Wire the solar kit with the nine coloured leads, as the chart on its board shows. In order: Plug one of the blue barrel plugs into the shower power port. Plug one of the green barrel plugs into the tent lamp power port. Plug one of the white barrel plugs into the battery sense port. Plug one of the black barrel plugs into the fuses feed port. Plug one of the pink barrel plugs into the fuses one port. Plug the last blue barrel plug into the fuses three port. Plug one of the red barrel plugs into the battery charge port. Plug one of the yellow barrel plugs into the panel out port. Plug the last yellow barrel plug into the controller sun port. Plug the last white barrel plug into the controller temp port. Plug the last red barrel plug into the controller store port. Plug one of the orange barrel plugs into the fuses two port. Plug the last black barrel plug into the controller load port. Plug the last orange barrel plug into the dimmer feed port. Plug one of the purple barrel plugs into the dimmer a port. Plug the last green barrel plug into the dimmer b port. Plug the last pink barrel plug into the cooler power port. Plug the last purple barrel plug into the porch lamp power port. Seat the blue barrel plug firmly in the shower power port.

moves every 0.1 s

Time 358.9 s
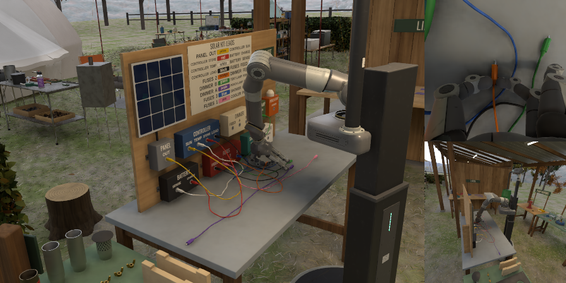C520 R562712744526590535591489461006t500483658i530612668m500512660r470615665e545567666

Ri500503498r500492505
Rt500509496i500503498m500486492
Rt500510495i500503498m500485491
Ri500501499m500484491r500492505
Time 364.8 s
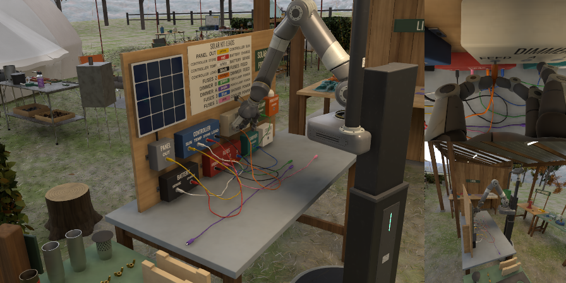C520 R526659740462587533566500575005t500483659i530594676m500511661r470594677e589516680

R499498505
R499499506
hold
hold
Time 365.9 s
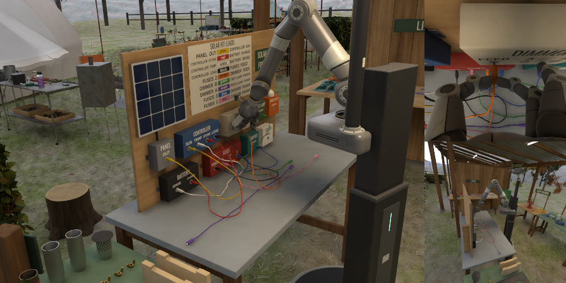C520 R526659741462587533566500575005t500483659i530594676m500511661r470594677e590516681

R500500502503501503500
R500501502505500506500
R500501502506500507500
R500500502506500507500e482505484
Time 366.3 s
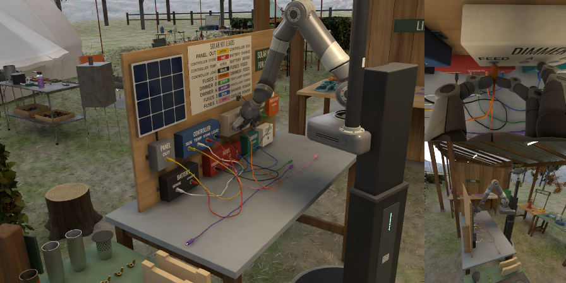C520 R526659741456581538565501576005t500483659i530594676m500511661r470594677e585517677

R500499501507500507500
R499499501507500507500
R499500501506500507500
R500500501506499507500t500514492m500479486
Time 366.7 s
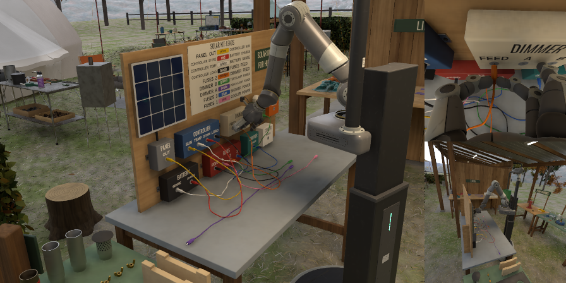C520 R526659741448573544565501576005t500483659i530594676m500511661r470594677e579519672

Rt500515490m500477484
hold
R499500501
hold
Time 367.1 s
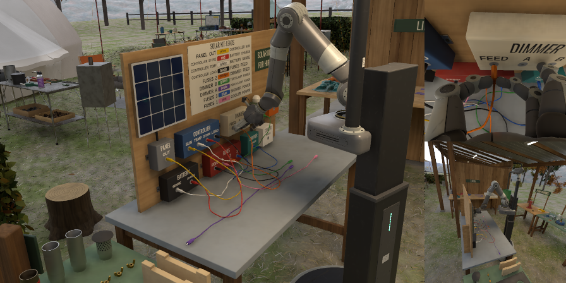C520 R526659741444569546564500577005t500483659i530594676m500511661r470594677e578520673

hold
R499501501503500503500
R499501501505500506500
R499501501506500507500t500514492m500479486
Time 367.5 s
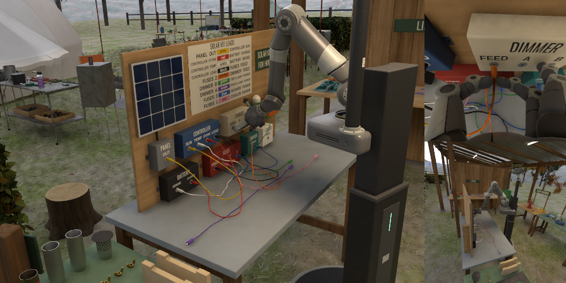C520 R526659741440563549564500577005t500483659i530594676m500512661r470594677e576522673

R499501501506500507500t500512493i500499501m500481488r500499500
R499501501506500507500t500513492m500479487
R499501501506500507500t500514491i500500501m500478485
R499501501506500507500t500515491m500477484r500501500
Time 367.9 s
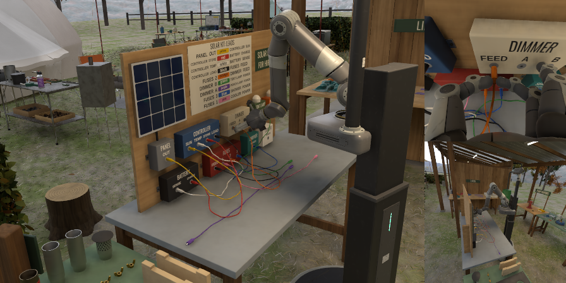C520 R526659741435553554564500577005t500483659i530594677m500512661r470593677e571527676

R499501501506500507500i500501500
R499502501506499507500
R499501501506499507500
R499501501505500507500e490518510
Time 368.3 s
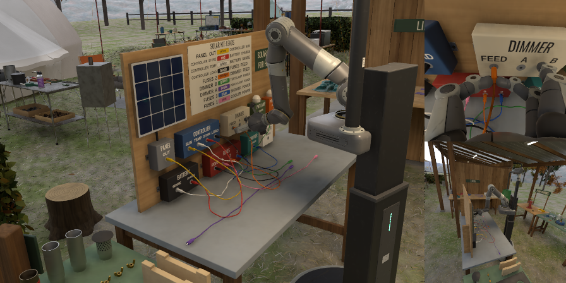C520 R526659741429540558563500578005t500483659i530595677m500512661r470594677e567534680

R499501500505500507500
hold
hold
R499500501501500501500t500514492m500479486
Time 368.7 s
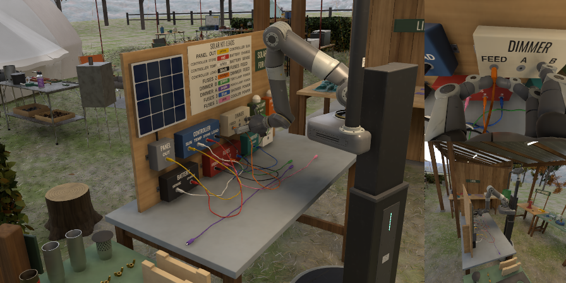C520 R526659741427535559563500578005t500483659i530595677m500511661r470594677e565539683

R499500501t500515490m500477484
hold
Ri500500499
hold
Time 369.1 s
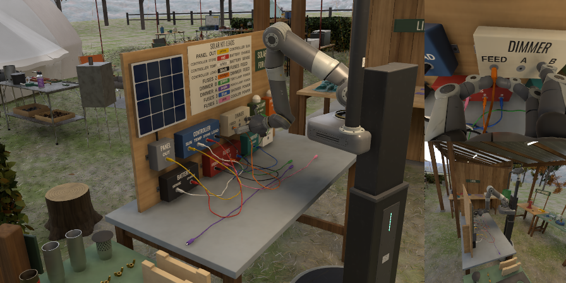C520 R526659741427534559563500578005t500483659i530594677m500511661r470594677e564540683

hold
R498500502t500519488m500471479r500500499
R496500503t500520487m500470477
R494499505m500469477
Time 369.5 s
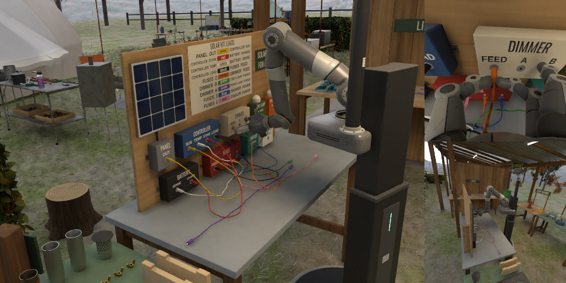C520 R526659741427534559563500578005t500483659i530595676m500512661r470594676e564540683

R493499506r500501500
R492500507
R490500508
R489500508
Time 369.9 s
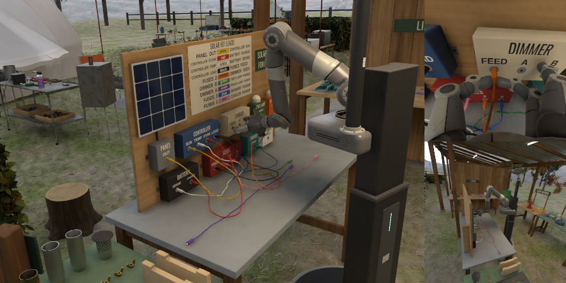C520 R524659742427534559563500578005t500483659i530595676m500512661r470595676e564539683

R492500506
hold
hold
hold
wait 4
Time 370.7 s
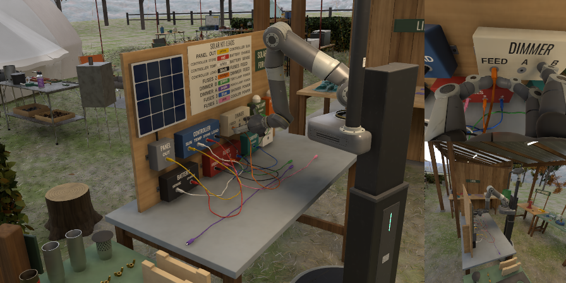C520 R524659742427534559563500578005t500483659i530595676m500512661r470595676e564540683

R495500504t500511494m500483490
R498500502t500501500m500499500
R499500502t500498500m500501500
R499499501t500497500m500503500
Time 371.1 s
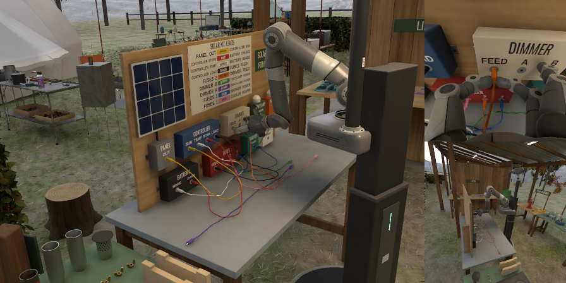C520 R524659742427533559563500578005t500483659i530595676m500512661r470595676e564540684

Rt500495500m500504500
Rt500492500i500509496m500510500r500508496
R502498499t500494499i500516491m500508499r500517491
R504496497t500498499i500517491m500505499r500523486
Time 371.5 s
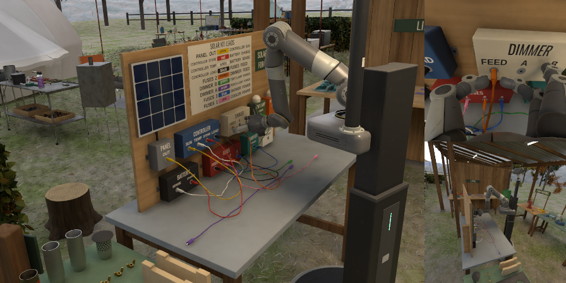C520 R525658742427534560563500578021t500476658i530605671m500520660r470606671e565539683

R507493494t500501499i500516490
R510492489i500513491r500513490e503491493
R510490480i500512491r500508493e503489489
R508489471500499500500r500506495e503489487
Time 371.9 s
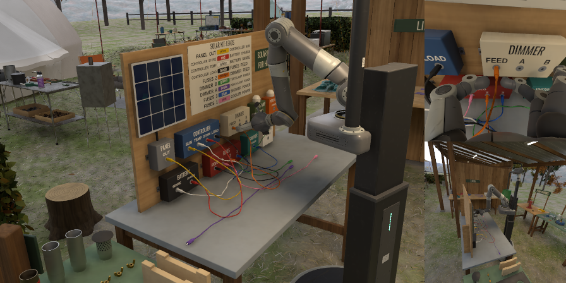C520 R528655737427534559563500578020t500477658i530620661m500521660r470621660e567535681

R502493460502496500500i500505496e497495486
R494497453505493500500r500502498e491504486
R487501451506491500500e486510486
R483504451507491500500e482514484
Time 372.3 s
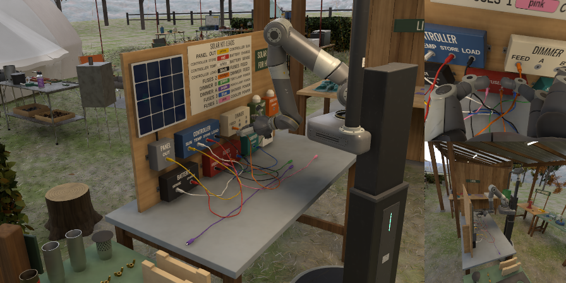C520 R526653714421530553554494584020t500477658i530625657m500521660r470624657e564535674

R481505451507490500500e481515482
R480505451507490499500e483513479
R481505451507490498500e486510476
R482505451507489497500e489507474
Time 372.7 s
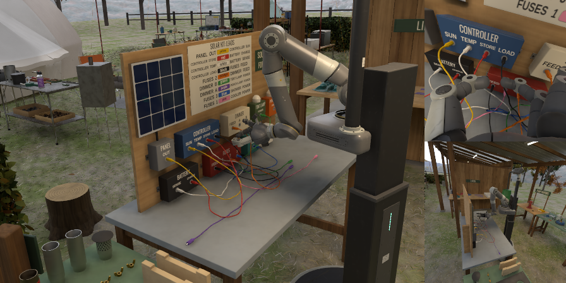C520 R517656692414527544541483590020t500477658i530625657m500521660r470624657e557540664

R481504452507488496500e492504472
R480504452507488496500e495501471
R481505452507489495500e498497471
R481504451506489494500e502493471
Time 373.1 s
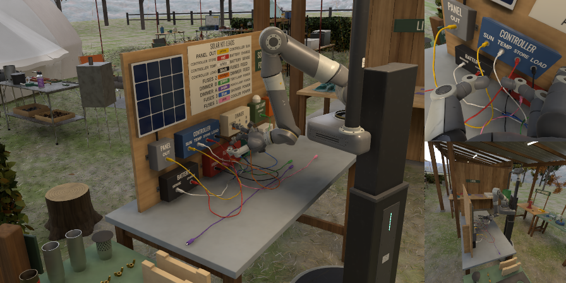C520 R510657673410528533525472593020t500477658i530625657m500521660r470624657e554541651

R480503451506489493500e506489471
R480504452506489491500e509486473
R480504452506488490500e512484475
R480504452505488490500
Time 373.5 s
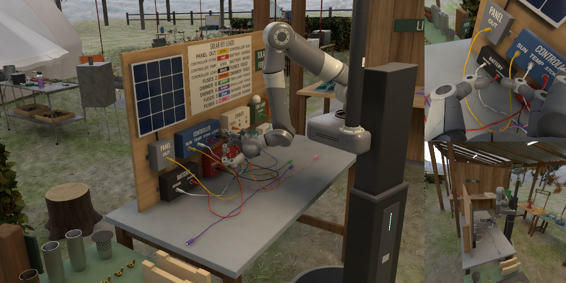C520 R500660648410538519502459591020t500477658i530625657m500521660r470624657e558535638

R480503452504489489500
R480503452504489488500
R480503451504488488500
R480503451503488487500
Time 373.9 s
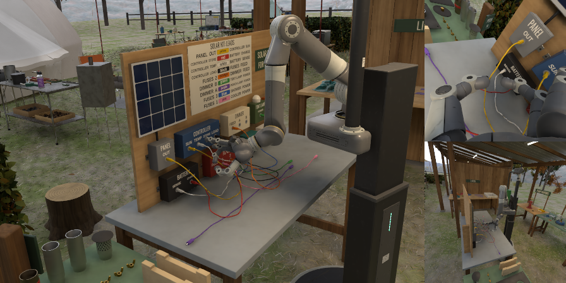C520 R491662625415552507479455587020t500477658i530625657m500521660r470624657e564529631

R480503452502489487500
R480503452501489486500
R480504452501489486500e508496486
R480506453501489486500e504501484
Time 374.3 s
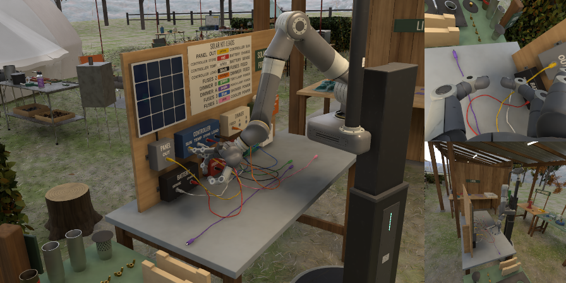C520 R484664606425566497459458581020t500477658i530625657m500521660r470624657e568526625

R481511454500489486500e497508485
R481517456499489486500e490515485
R482526460498489486500e483524487
R485534465498490486500e477532491
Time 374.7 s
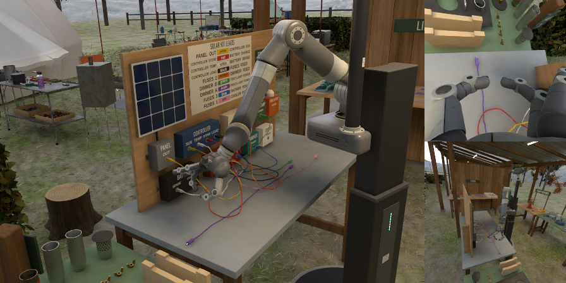C520 R475674584445582484436471571020t500477658i530625657m500521660r470624657e565533618

R488540474498491488500e473537499
R491543480497491489500e471540506
R493542487497493490500
R495538492497494492500
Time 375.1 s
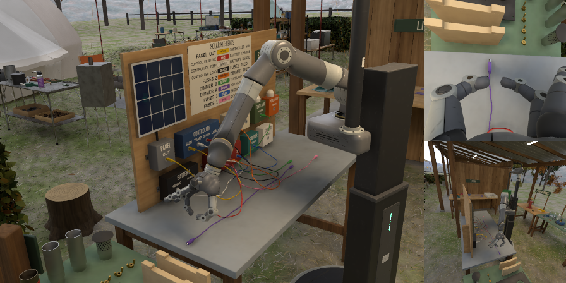C520 R471692575462589476424484563020t500477658i530625657m500521660r470624657e554550617

R498532496497496495500
R499526497498498497500
R499519498499499498500
R500512498
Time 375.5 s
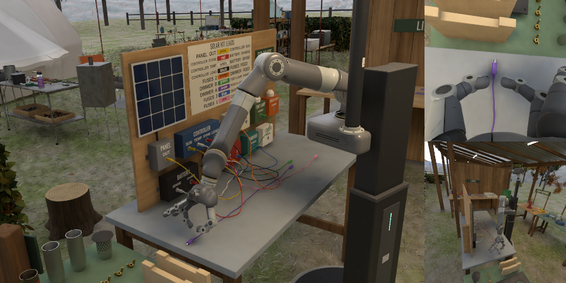C520 R471702573467590473421489560020t500477658i530625657m500521660r470624657e548561619

R500506500
hold
hold
hold
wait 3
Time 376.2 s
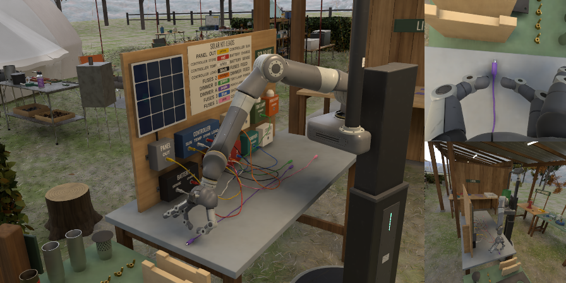C520 R470703573467590472421489560020t500477658i530625657m500521660r470624657e547562619

R499504499
R497508498
R496512498500501500500
R495513498
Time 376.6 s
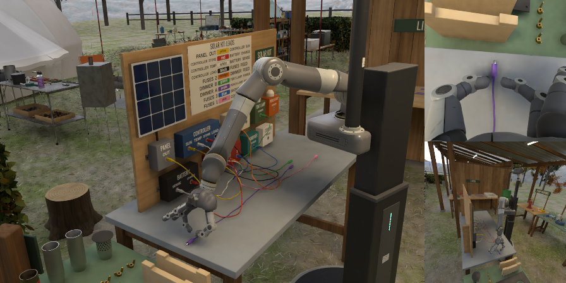C520 R469707573467590473421490561020t500477658i530625657m500521660r470624657e546566618

R497514499t500502499i500499501m500496498r500499502
R498512499t500502500i500500499m500498500r500501500
R500509500t500503499i500499501m500495498r500498502
R500505500t500506497i500496504m500491496r500493506
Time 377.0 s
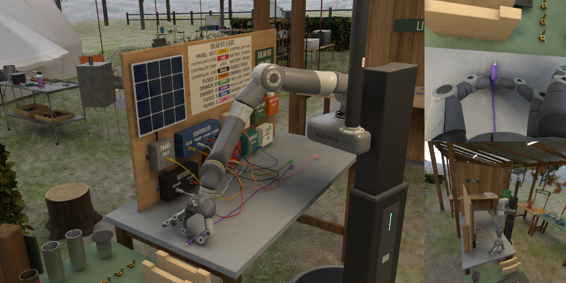C520 R468712572467590473421490561017t500478657i530623659m500518659r470625656e545571618

R500502500t500501500i500502498m500499500r500499500
Rt500499501i500503497m500503502r500505496
Rt500501502m500500503r500507494
Rt500503502m500497502
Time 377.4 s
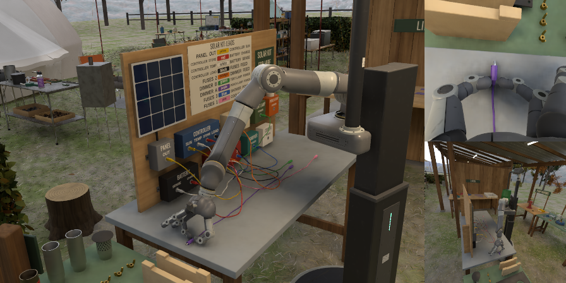C520 R468713572466590473422489561012t500481657i530624658m500517659r470621660e545571618

R501501500t500504501
Rt500505501m500495500
Rt500501501m500499500
Rt500502499i500498502m500495497r500499501
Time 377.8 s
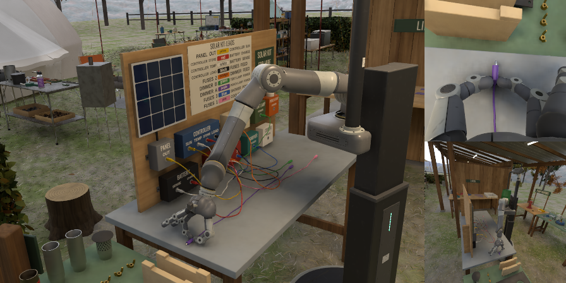C520 R468712572467590472422490561006t500484658i530625657m500513661r470625657e545571618

Ri500495504r500497502
Rt500503498i500494505m500494497r500496503
R500502501i500494504m500493497
R500503501t500504498i500495504r500494505
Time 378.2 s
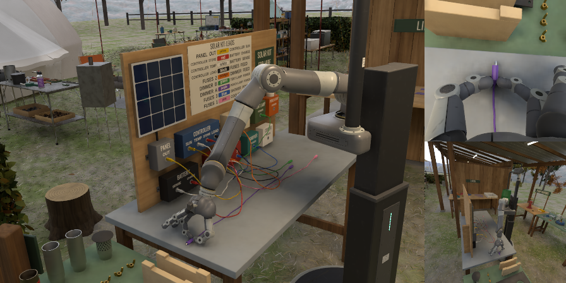C520 R468712572467590472422490561006t500484658i530620661m500513660r470621660e545571618

Ri500495504m500492496r500494505
Rt500505498i500496503m500491496r500493505
R500502501i500496503m500490495r500495504
Rt500506497i500496503r500495503
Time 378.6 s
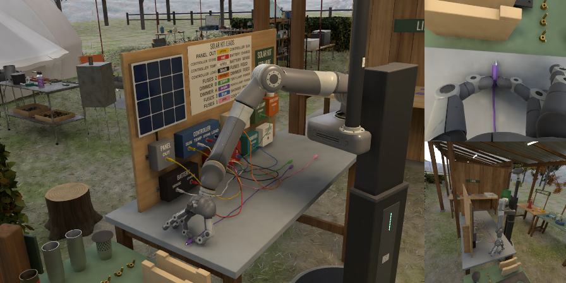C520 R468712572466590473422489561006t500483658i530614665m500513660r470616664e545571618

Ri500496503m500489494r500495504
R500502500
Rt500507496i500497502m500488493r500494504
Rt500508496i500497502m500487493r500495503
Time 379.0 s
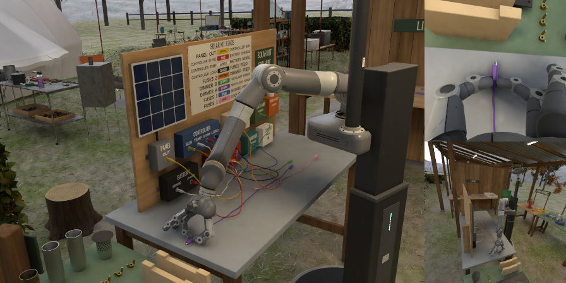C520 R468712572466590473422489561006t500483658i530610668m500513660r470614666e545571617

hold
R501501500t500509495i500497502m500485492r500494504
R502496499i500497502m500485491r500492505
R504488499499501499500t500510494i500497502m500484490r500492505
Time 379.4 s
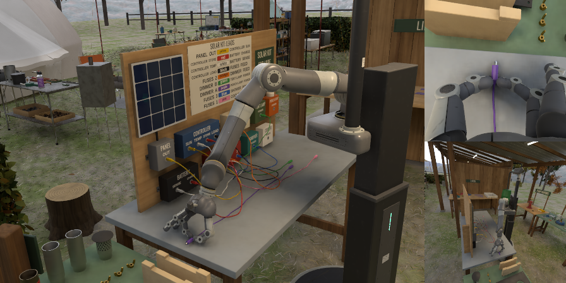C520 R468712572466590473422489561005t500483658i530607670m500512661r470611667e545570617

R507477499498502499500t500511494i500497501m500483490r500493505
R511469500498503498500t500510494i500497502m500484490r500493504
R517464505497506497500t500509495i500495502m500486492r500493504
R524461509496507496500t500508496i500493504m500488494
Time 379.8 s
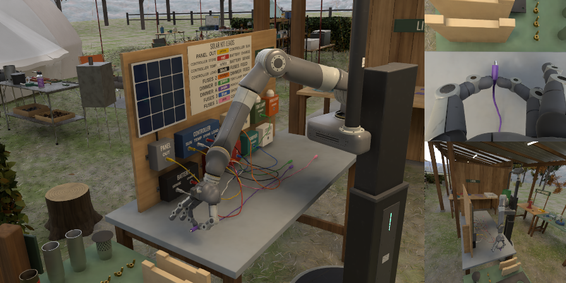C520 R475697573467590472426494567005t500484658i530602673m500512661r470601674e549558619

R530461515496508495500t500509495i500495503m500486492r500495502
R534464519496509495500t500510494i500495502m500484490r500496502
R536468520497510494500t500511493m500482489r500496502
R538470522497510494500t500513492m500480487r500497501
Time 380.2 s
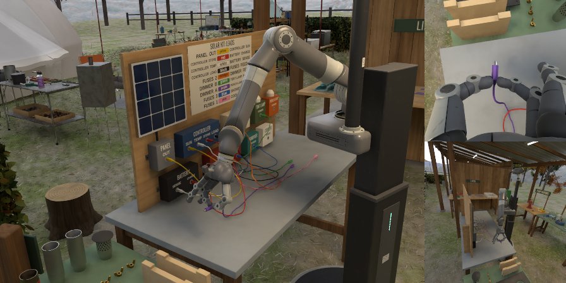C520 R490681581469591471436503577005t500484658i530596676m500513661r470596676e557538628

R538472524497510494500t500514491i500499500m500478485
R539474525497511494500
R538475527498511494500m500478486
R537475528498511495500
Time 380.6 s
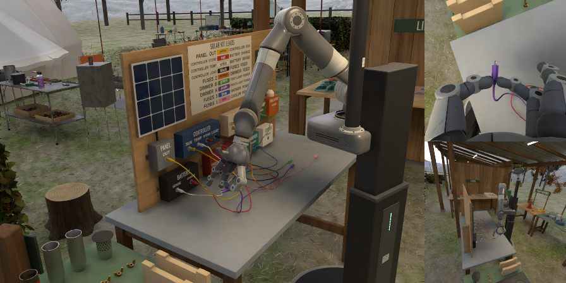C520 R507670593472592473451510586005t500484658i530595676m500513661r470594676e569523636

R534476533498511495500
R531479538499512494500
R526481542499512494500
R521484545500512495500
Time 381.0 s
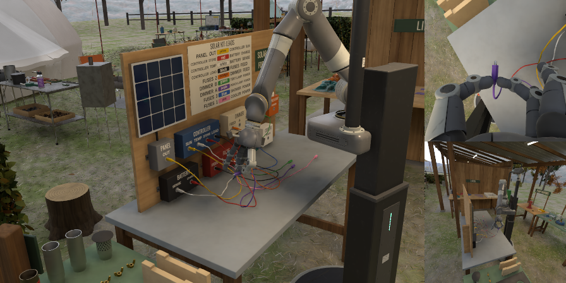C520 R519660610473593476468515594005t500484658i530595676m500513661r470594676e583512644

R515487549501513496500
R510489551501513496500
R506492552501512496500
R504494553502512497500
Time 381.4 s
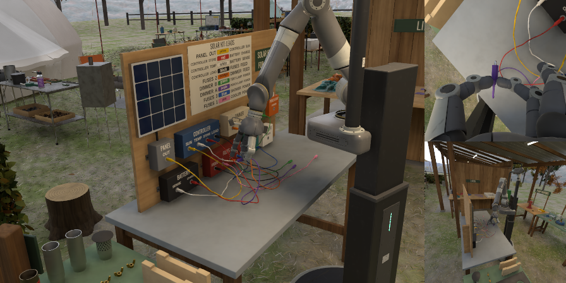C520 R523656630474595481485515598005t500484658i530595676m500513661r470594676e592506647

R502495553503513498500
R502495552503513498500t500513492i500499501m500480487
R502495552503513499500t500514491m500478486
R503495553504513499500
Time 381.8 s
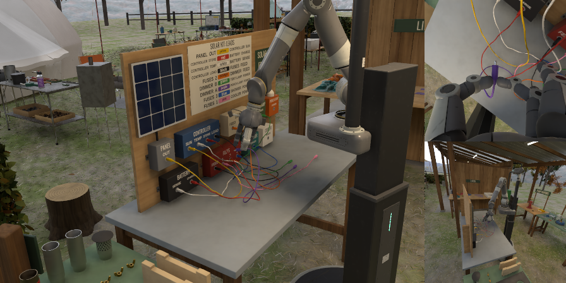C520 R524654656473596491508511599005t500484658i530594676m500513661r470594676e596505650

R505496553504512500500t500513492m500480488r500499500
R506496551504512500500m500479486
R508497552504512501500m500480487
R510499551505512502500t500511493m500483490r500500501
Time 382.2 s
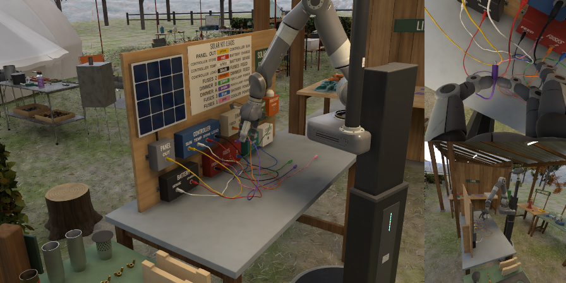C520 R526652680471596501526506596005t500484658i530594677m500512661r470593676e597505654

R514500550505512502500t500508495i500498501m500488493r500499501
R516501549505512502500i500499500m500487493r500499501
R518503548505512503500t500507496m500489494
R520504546504511503500i500501499r500501500
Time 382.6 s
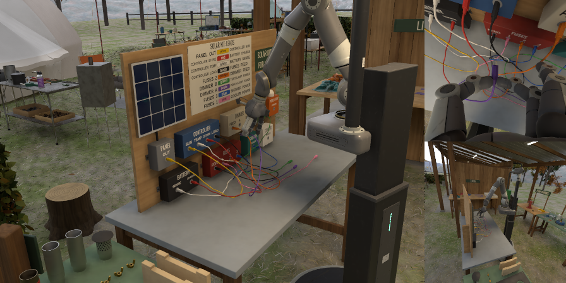C520 R533653702469594513543502590005t500484658i530593677m500512661r470593677e598505660

R519503540504509503500
R516503532503507503500
R515503527503506502500
R514503526503506502500
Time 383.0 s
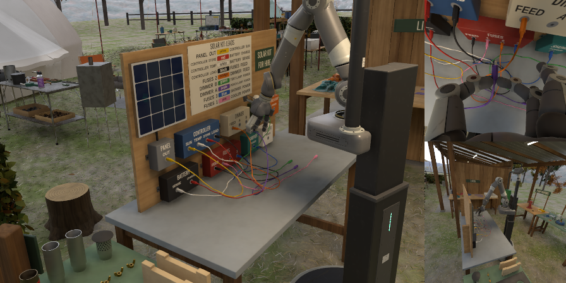C520 R540654717467592521553500585005t500484658i530594676m500512661r470594677e602506670

R512503525502506503500
R511503526502505503500
R511503527503505502500
R510505533503506503500
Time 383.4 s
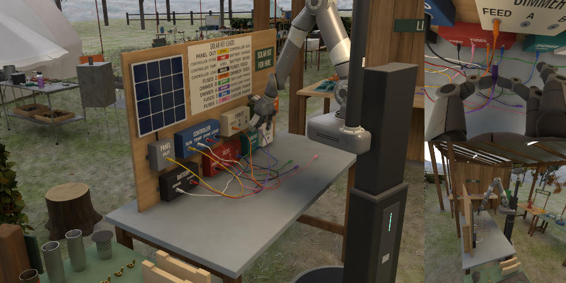C520 R545656729466590527560499580005t500484658i530594676m500512661r470594677e608507681

R507506541503507504500
R501507543502507505500t500508495i500501500m500488493r500500499
R493507536502506504500
R486505526502504502500t500509494m500486492
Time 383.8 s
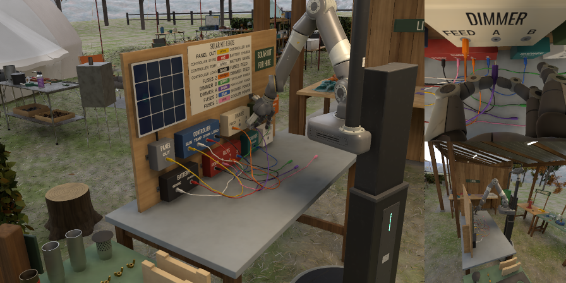C520 R545659745463587532567500575005t500484658i530595676m500512661r470594676e612513695

R483504517t500510493m500484490
R485503511t500512493m500482489
R489502507t500509494i500498501m500486492r500499501
R494501503t500507496m500489494
